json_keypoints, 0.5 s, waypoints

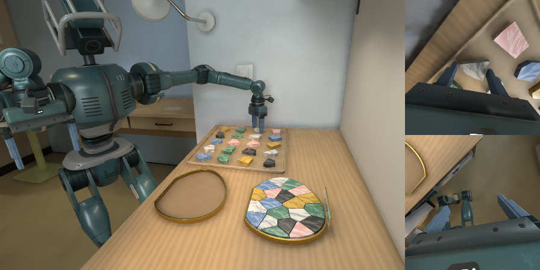R 340 -257 229, 0 0 -100, 0 -100 0, 110. L 323 657 29, 0 0 -100, 87 -50 0, 66. Base. Camera 980 -355 444, -68 64 -35, 70 71 -7
{"right": {"points": [340.3, -256.9, 348.7, 340.2, -191.9, 228.8, 340.2, -321.9, 228.7]}, "left": {"points": [323.7, 656.9, 149.2, 360.5, 635.6, 29.0, 286.1, 678.7, 29.3]}, "base": [0.0, 0.0, 0.000]}

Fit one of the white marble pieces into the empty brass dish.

{"right": {"points": [340.2, -256.7, 348.7, 340.2, -191.9, 228.6, 340.2, -321.9, 228.8]}, "left": {"points": [323.8, 657.7, 149.4, 357.1, 637.7, 29.4, 289.5, 676.7, 29.5]}, "base": [-0.2, 0.2, 0.000]}
